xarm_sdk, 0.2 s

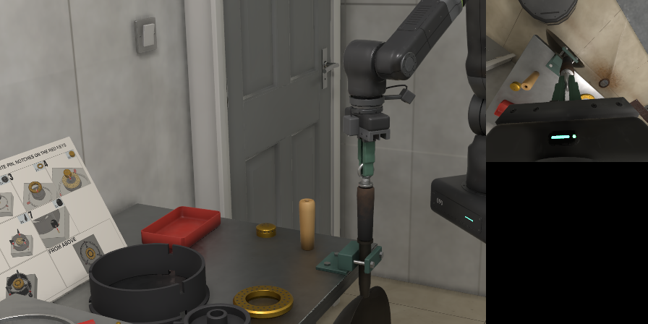R 469 134 223, 0 0 -100, -3 100 0, 7. Base. Camera 1131 1500 688, -27 -92 -28, -96 29 -3
arm.set_servo_cartesian([469.4, 133.5, 223.0, -180.0, -0.1, -178.4])
arm.set_gripper_position(53)
base.move(0.0, 0.0, 0.0)

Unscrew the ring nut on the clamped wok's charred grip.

arm.set_servo_cartesian([469.4, 133.3, 221.5, -180.0, -0.2, -162.9])
arm.set_gripper_position(362)
base.move(-0.1, 0.1, 0.0)
